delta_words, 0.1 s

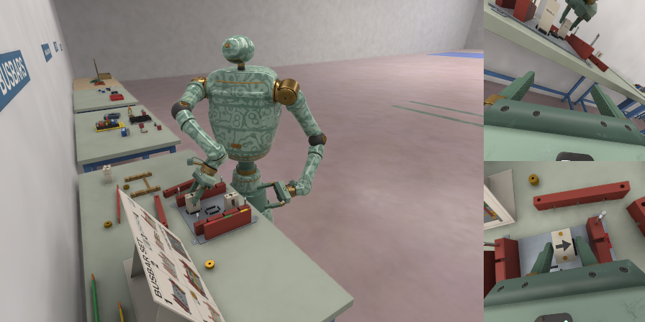R -219 610 933, -52 80 -30, -51 0 86, 45. L 86 706 1076, -97 7 -25, -26 -33 91, 110. Base. Camera 1532, -1 43 90, 100 2 0

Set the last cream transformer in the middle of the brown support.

R up 3 tipaway 0 L right 0 B500500500
